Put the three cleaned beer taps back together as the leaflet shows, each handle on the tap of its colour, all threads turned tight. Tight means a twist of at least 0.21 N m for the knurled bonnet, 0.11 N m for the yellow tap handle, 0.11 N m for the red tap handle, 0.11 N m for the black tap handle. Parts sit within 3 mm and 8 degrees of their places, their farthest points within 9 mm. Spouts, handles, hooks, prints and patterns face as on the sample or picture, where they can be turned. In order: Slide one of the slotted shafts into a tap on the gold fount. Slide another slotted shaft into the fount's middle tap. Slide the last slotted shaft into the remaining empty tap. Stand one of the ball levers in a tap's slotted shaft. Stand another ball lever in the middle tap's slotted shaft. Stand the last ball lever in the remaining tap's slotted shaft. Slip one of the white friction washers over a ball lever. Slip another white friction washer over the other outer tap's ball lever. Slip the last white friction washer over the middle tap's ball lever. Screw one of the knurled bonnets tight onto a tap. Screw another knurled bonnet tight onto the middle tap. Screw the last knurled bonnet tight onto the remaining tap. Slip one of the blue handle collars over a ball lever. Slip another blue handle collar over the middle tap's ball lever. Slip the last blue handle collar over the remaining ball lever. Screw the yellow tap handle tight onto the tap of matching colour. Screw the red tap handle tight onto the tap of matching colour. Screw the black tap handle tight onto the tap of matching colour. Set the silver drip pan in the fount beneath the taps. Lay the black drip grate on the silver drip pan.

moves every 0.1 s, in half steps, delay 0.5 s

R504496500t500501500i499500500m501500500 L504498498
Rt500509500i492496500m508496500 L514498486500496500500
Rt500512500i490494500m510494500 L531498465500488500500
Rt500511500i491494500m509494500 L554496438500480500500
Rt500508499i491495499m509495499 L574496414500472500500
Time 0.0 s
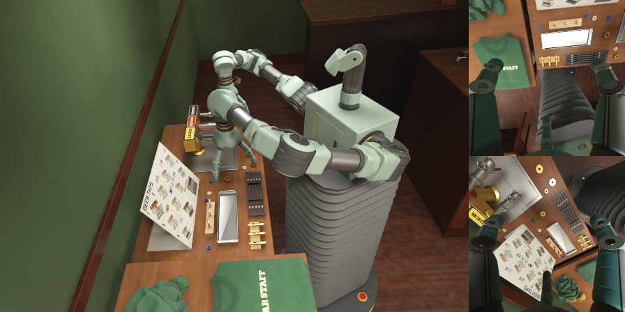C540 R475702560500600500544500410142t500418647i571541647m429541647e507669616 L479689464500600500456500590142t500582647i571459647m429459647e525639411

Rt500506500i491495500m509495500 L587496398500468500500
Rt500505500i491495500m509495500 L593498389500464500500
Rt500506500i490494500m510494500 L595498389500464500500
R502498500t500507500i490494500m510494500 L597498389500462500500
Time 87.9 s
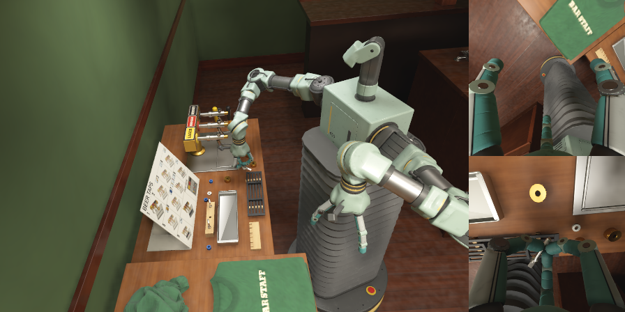C540 R484778558500600500559500581004t500486632i505504631m491506631e512694617 L558688393500600500402500521142t500582647i571459647m429459647e617655363

R511486522500550500500
R509486522500550500500
R509486520500550500500
R509486520500550500500
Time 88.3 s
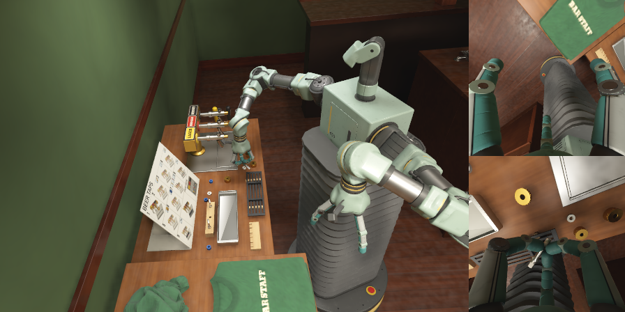C540 R485776561500600500579500561004t500486632i505504631m491506631e515693620 L558688393500600500402500521142t500582647i571459647m429459647e617655363

R509484522500550500500
R509484522500550500500
R509484522500550500500
R509486522500550500500
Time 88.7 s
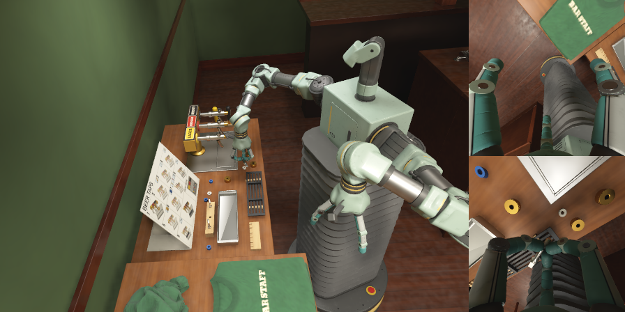C540 R487774564500600500593500537004t500486632i505504631m491506631e518692623 L558688393500600500402500521142t500582647i571459647m429459647e617655363

R509486522500550500500
R509486522500550500500
R507486522500550500500
R507486522500550500500
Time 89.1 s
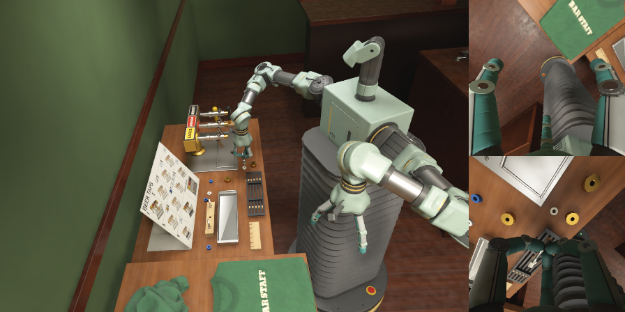C540 R488772568500600500600500509004t500486632i505504631m491506631e521691626 L558688393500600500402500521142t500582647i571459647m429459647e617655363

R507486522500550500500
R507486522500550500500
R507486522500550500500
R505486524500550500500
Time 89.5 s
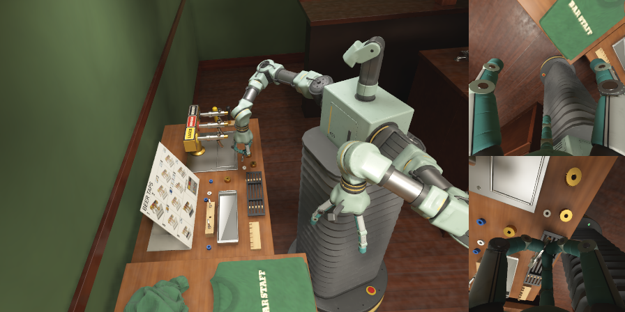C540 R489770571500600500598500481004t500486632i505504631m491506631e524689628 L558688393500600500402500521142t500582647i571459647m429459647e617655363

R505486524500550502500
R503488522500550502500
R505488522500550500500
R505488522500550500500
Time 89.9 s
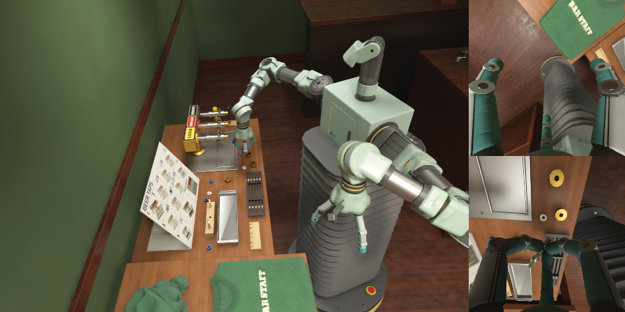C540 R489768575500600500587500451004t500486632i505504632m491506631e528687631 L558688393500600500402500521142t500582647i571459647m429459647e617655363

R503486524500550500500
R503486524500550500500
R501486524500550500500
R501488522500550500500
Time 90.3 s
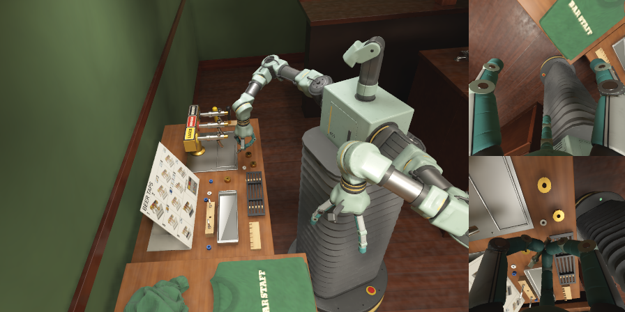C540 R490766579500600500572500431004t500486632i505504632m491506631e530686632 L558688393500600500402500521142t500582647i571459647m429459647e617655363

R501488522500550500500
R499488522500550500500
R497488522500548500500
R495490520500544500500
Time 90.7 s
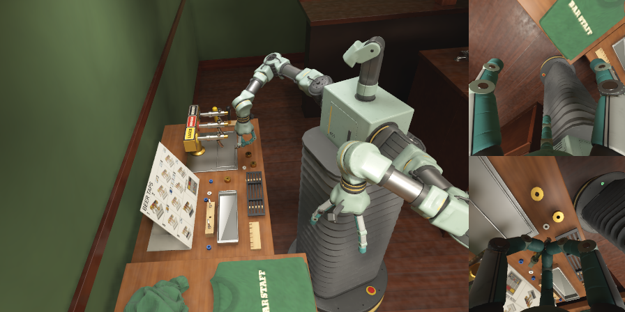C540 R490764583500600500547500412004t500486632i505504632m491506631e533683634 L558688393500600500402500521142t500582647i571459647m429459647e617655363

R494492516500538500500
R494494512500530500500
R496496506500522500500
R498496504
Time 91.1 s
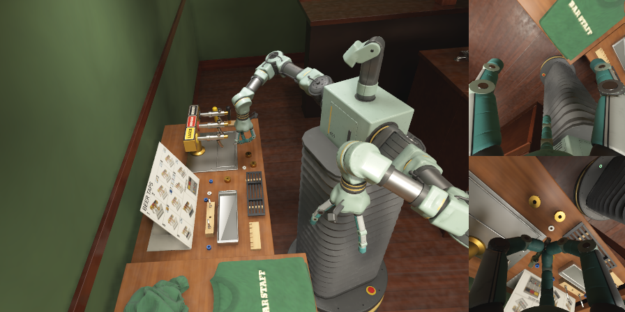C540 R489763586500600500524500403004t500486632i505504632m491506631e535682635 L558688393500600500402500521142t500582647i571459647m429459647e617655363

hold
R500496500500502502500
hold
hold
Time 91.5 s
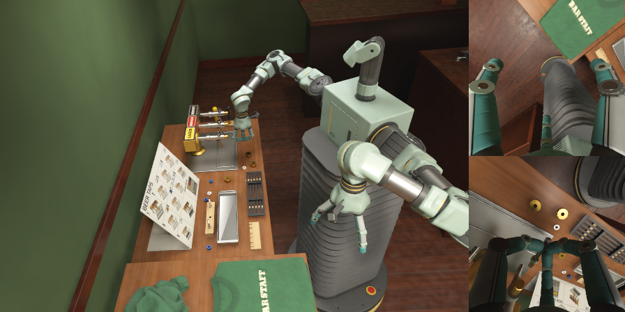C540 R488762588500600500503500400004t500486632i505504632m491506631e536681636 L558688393500600500402500521142t500582647i571459647m429459647e617655363

hold
hold
R492498500m502498499
R480498499
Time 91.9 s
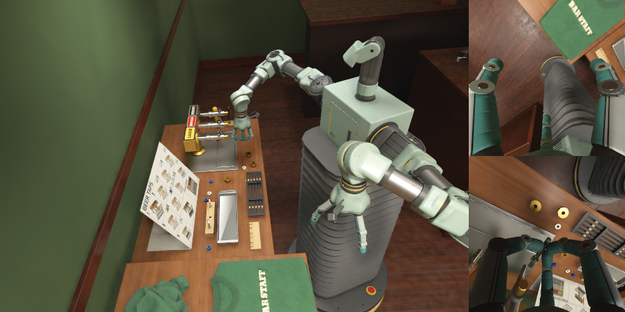C540 R488762589500600500499500400004t500486632i505504632m491506631e536681636 L558688393500600500402500521142t500582647i571459647m429459647e617655363

R470498499498500498500
R466496499m502498498
R476488499
R488480500t500502499i498497498m502498499
R496472500m501499499
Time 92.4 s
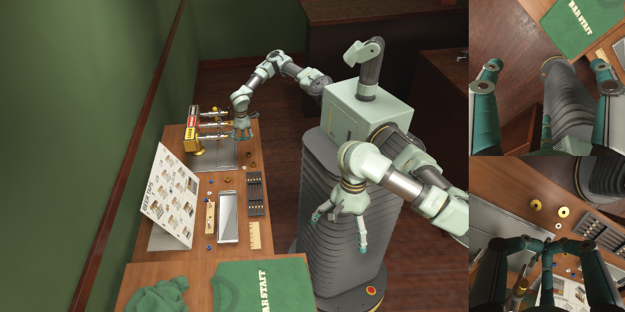C540 R487762589500600500499500400004t500486632i505504632m491506631e536681636 L558688393500600500402500521142t500582647i571459647m429459647e617655363

R500468500
R498466500
R496466500
R492468500
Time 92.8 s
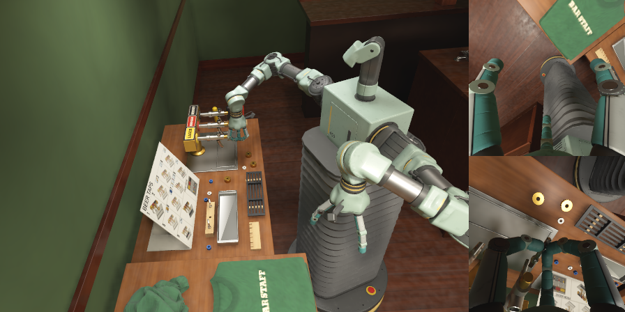C540 R482761588501600499499499400004t500486632i505504632m491506631e533683634 L558688393500600500402500521142t500582647i571459647m429459647e617655363

R490470500
R486470498
R484472498
R482474498
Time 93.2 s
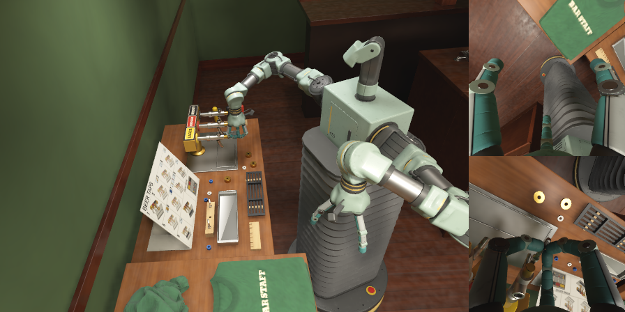C540 R481757589501600499499499400005t500486632i505504632m491506631e533682634 L559688393500600500402500521142t500582647i571459647m429459647e617655363

R480476499
R478478501
R476480501
R476482501e480500491
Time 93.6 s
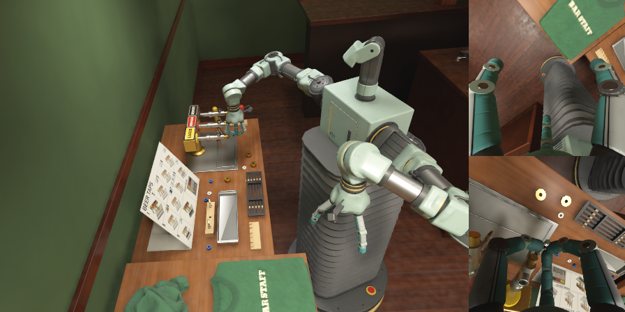C540 R479752589501600499499499400005t500486632i505505632m491505631e533682634 L558688393500600500402500521142t500582647i571459647m429459647e617655363

R476486499e478500487
R478488499
R484492500t500501499i499497498m500500501
R498494500
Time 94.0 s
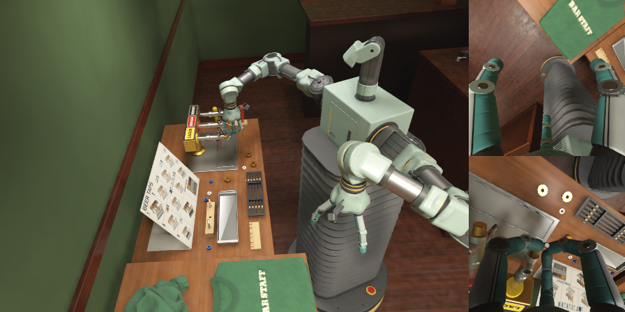C540 R476749588501600499499499400005t500486632i505505632m491505631e530682633 L558688393500600500402500521142t500582647i571459647m429459647e617655363

R512496500i499498499
R516496500t500502499m501499499
hold
hold
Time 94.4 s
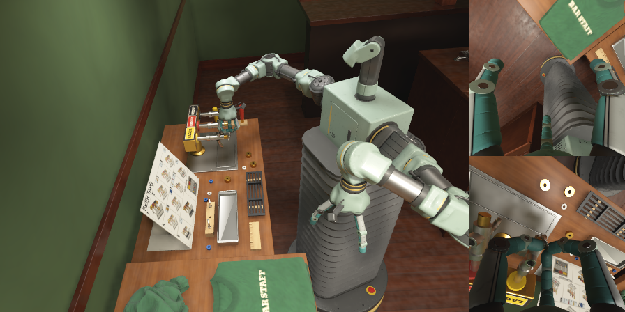C540 R471747588501600499499499400005t500486632i505505632m491505631e528682631 L558688393500600500402500521142t500582647i571459647m429459647e617655363

R504498500
hold
hold
hold
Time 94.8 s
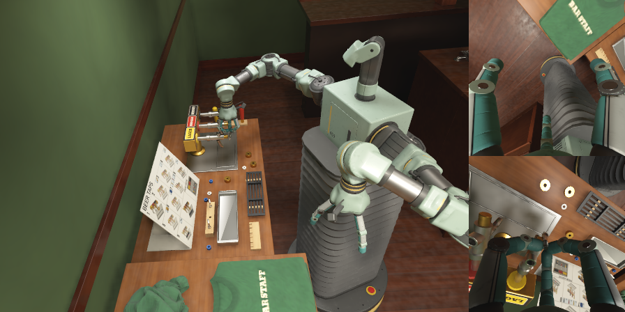C540 R472747588501600499499499400005t500486632i505504632m491505631e528682631 L559688393500600500402500521142t500582647i571459647m429459647e617655363

Rt500503499i498498498m502500499
hold
hold
hold
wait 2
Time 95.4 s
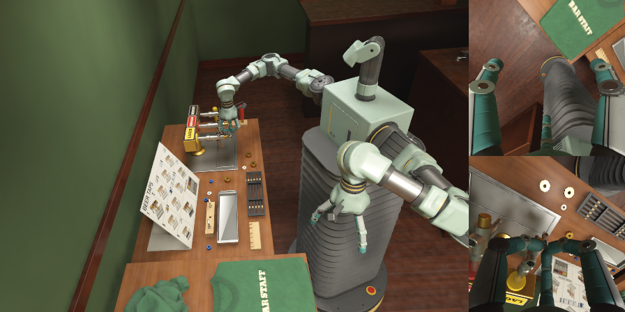C540 R472747588501600499499499400005t500486632i505504632m491505631e528682632 L558688393500600500402500521142t500582647i571459647m429459647e617655363

R506492498502492502500
R510488498502482502500
R514480496504470504500
R516476496504460504500
R516472494506454502500
R514470496506452502500
